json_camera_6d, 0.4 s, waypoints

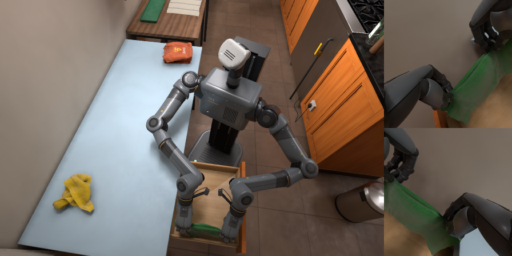R -24 438 916, -4 64 76, -12 76 -64, 3, tips 17 42 121, 25 61 125, 6 62 124, -13 56 121. L 146 466 901, -3 65 76, 36 -70 61, 1, tips 18 -42 121, 25 -60 125, 6 -59 125, -13 -53 121. Base. Camera 1841, 2 -54 -84
{"right": {"position": [-0.024, 0.438, 0.916], "rotation": [0.992, 0.116, -0.050, -0.121, 0.757, -0.642], "gripper": 0.003, "thumb": [0.017, 0.042, 0.121], "index": [0.025, 0.061, 0.125], "middle": [0.006, 0.062, 0.124], "ring": [-0.013, 0.056, 0.121]}, "left": {"position": [0.146, 0.466, 0.901], "rotation": [-0.932, -0.295, 0.210, 0.360, -0.703, 0.614], "gripper": 0.001, "thumb": [0.018, -0.042, 0.121], "index": [0.025, -0.060, 0.125], "middle": [0.006, -0.059, 0.125], "ring": [-0.013, -0.053, 0.121]}, "base": [0.000, 0.000, 0.000]}

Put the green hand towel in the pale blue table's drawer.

{"right": {"position": [-0.028, 0.468, 0.922], "rotation": [0.992, 0.114, -0.049, -0.117, 0.734, -0.669], "gripper": 0.000, "thumb": [0.019, 0.061, 0.112], "index": [0.024, 0.045, 0.119], "middle": [0.006, 0.055, 0.122], "ring": [-0.014, 0.057, 0.121]}, "left": {"position": [0.144, 0.496, 0.909], "rotation": [-0.932, -0.292, 0.214, 0.359, -0.677, 0.642], "gripper": 0.000, "thumb": [0.020, -0.061, 0.112], "index": [0.024, -0.043, 0.118], "middle": [0.006, -0.051, 0.121], "ring": [-0.013, -0.052, 0.121]}, "base": [0.000, 0.000, 0.000]}
